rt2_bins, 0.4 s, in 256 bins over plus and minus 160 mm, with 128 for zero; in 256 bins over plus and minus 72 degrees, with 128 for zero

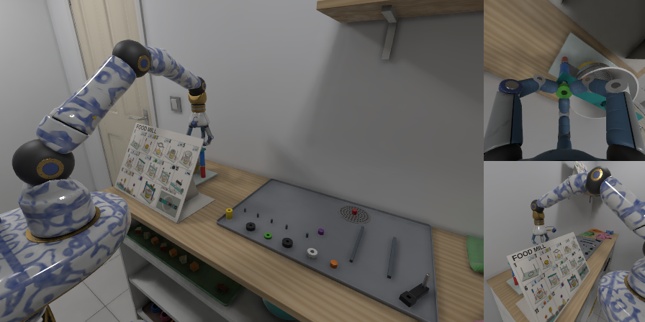R 616 44 173, 0 -1 -100, -2 100 -1, 20, tips 0 -19 131, 15 9 131, -16 9 131. Base. Camera -93 -669 504, 76 53 -38, 57 -82 0

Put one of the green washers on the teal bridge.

0 128 128 127 128 128 128 245 128 128 128 128 128 128 128 128 128 128 128 128
